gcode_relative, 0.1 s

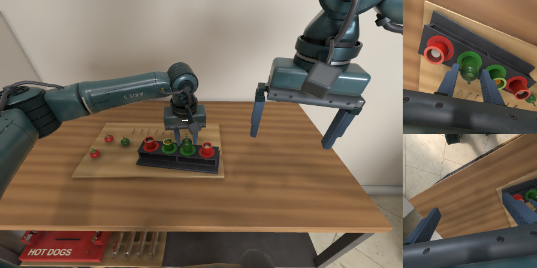R 386 -66 273, 0 0 -100, 0 100 0, 110. L 507 172 98, 10 4 -99, -36 93 0, 39. Base. Camera 111 21 481, 74 19 -65, 25 -97 0

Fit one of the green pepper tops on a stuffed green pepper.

T2 G91 G1 X0.0 Y0.0 Z0.0 A0.0 B0.0 C0.0 S44.6
